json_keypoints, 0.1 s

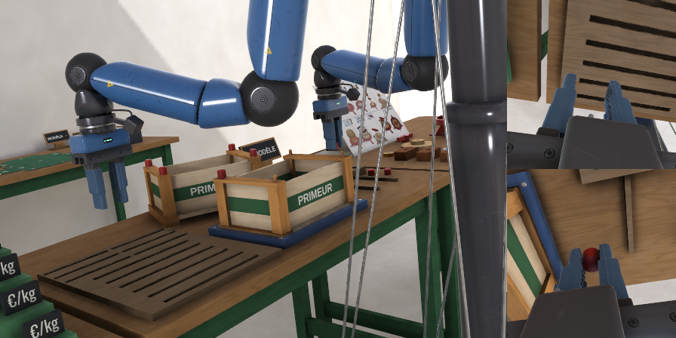R 419 -290 130, 0 -1 -100, 1 -100 1, 19. L 407 411 167, 0 0 -100, 2 -100 0, 34. Base. Camera -489 939 383, 69 -70 -19, -72 -68 -13
{"right": {"points": [418.5, -289.0, 249.5, 418.9, -270.5, 129.4, 419.4, -309.3, 129.7]}, "left": {"points": [406.9, 410.5, 286.8, 407.1, 383.7, 166.8, 406.3, 437.4, 166.8]}, "base": [0.0, 0.0, 0.000]}

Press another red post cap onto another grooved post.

{"right": {"points": [405.1, -241.8, 272.2, 405.2, -231.9, 152.2, 405.5, -251.9, 152.3]}, "left": {"points": [406.6, 410.8, 286.8, 407.0, 383.8, 166.8, 406.2, 437.5, 166.8]}, "base": [0.0, -0.1, 0.000]}
